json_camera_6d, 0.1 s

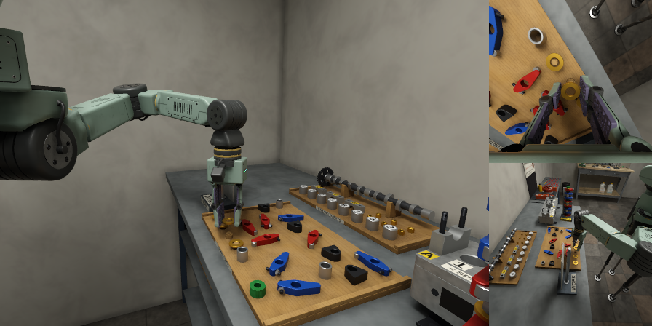R -39 133 632, 0 98 21, -97 -5 22, 32. Base. Camera 327, 0 -98 -21
{"arm": {"position": [-0.039, 0.133, 0.632], "rotation": [-0.228, 0.199, -0.953, -0.974, -0.047, 0.224], "gripper": 0.032}, "base": [0.000, 0.000, 0.000]}

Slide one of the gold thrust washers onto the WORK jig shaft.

{"arm": {"position": [-0.043, 0.079, 0.627], "rotation": [-0.262, 0.198, -0.945, -0.965, -0.054, 0.257], "gripper": 0.026}, "base": [0.000, 0.000, 0.000]}
